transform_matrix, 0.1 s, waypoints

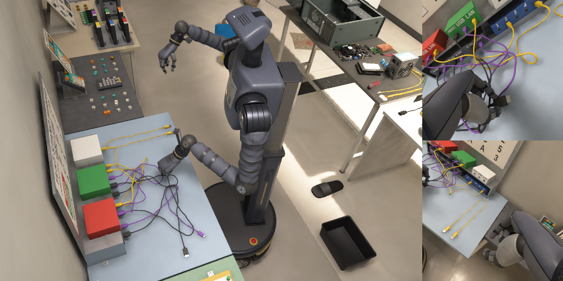R 366 -397 289, -7 18 -98, 90 43 1, 12, tips 15 27 125, 15 66 126, 6 43 74, -10 40 66, -21 39 59. L 408 83 51, 3 -7 -100, -94 -34 0, 6, tips 14 -31 125, 18 -60 127, 7 -45 63, -10 -43 56, -22 -42 51. Base. Camera 391 1131 1423, -12 -66 -74, -99 12 5
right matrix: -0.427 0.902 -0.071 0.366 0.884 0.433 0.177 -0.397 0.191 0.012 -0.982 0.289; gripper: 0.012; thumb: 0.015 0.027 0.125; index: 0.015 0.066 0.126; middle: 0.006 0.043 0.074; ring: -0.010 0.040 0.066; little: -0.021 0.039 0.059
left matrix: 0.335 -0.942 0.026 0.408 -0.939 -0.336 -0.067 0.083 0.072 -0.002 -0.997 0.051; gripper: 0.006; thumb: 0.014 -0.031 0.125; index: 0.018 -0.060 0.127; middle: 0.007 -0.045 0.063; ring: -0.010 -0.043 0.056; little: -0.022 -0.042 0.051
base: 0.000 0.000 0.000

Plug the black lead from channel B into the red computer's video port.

right matrix: -0.427 0.902 -0.072 0.366 0.884 0.433 0.177 -0.397 0.191 0.012 -0.982 0.289; index: 0.014 0.067 0.126; middle: 0.006 0.044 0.074; ring: -0.010 0.041 0.066
left matrix: 0.321 -0.947 0.023 0.408 -0.944 -0.322 -0.068 0.084 0.072 0.000 -0.997 0.051; gripper: 0.000; thumb: 0.018 -0.052 0.119; index: 0.019 -0.040 0.118; middle: 0.007 -0.044 0.063; little: -0.021 -0.042 0.051
base: 0.000 0.000 -0.001
